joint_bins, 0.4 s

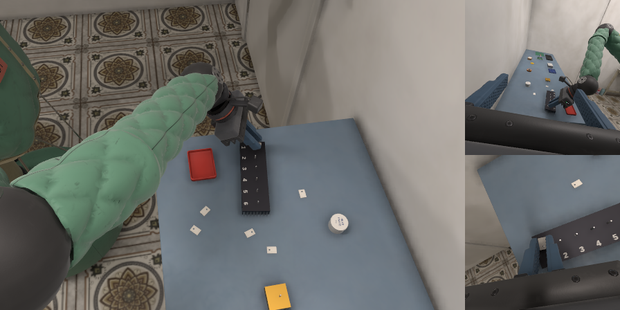R joints -44 135 38 129 -115 62 104, 714 -265 47, 57 -18 -80, -31 -95 0, 13. L joints 67 26 -36 92 120 -63 139, 829 -4 312, -6 -100 -7, -100 7 -3, 110. Torso joints 442. Camera 544 -732 778, 13 51 -85, 98 -17 5

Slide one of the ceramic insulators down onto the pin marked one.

126 128 127 128 125 128 130 1 128 128 128 128 128 128 128 255 128
